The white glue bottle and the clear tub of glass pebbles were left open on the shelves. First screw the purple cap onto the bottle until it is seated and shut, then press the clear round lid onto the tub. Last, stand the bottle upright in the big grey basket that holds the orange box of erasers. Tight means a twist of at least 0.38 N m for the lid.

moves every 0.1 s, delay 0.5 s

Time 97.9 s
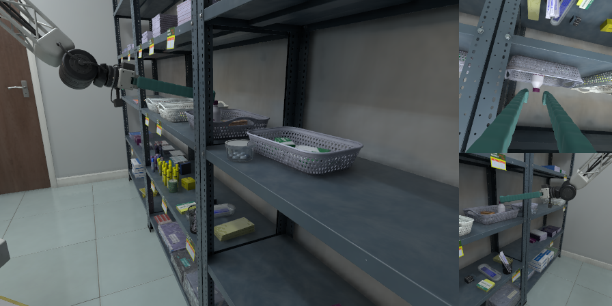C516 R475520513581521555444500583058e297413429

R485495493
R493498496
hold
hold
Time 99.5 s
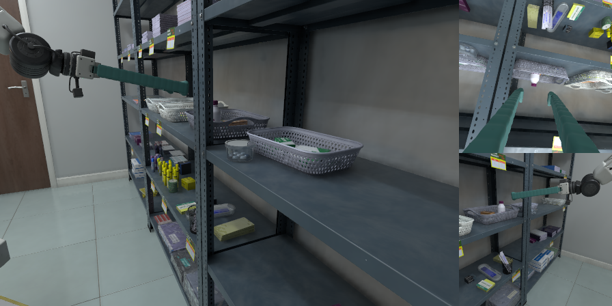C516 R453513502581521555444500583091e271410421

done
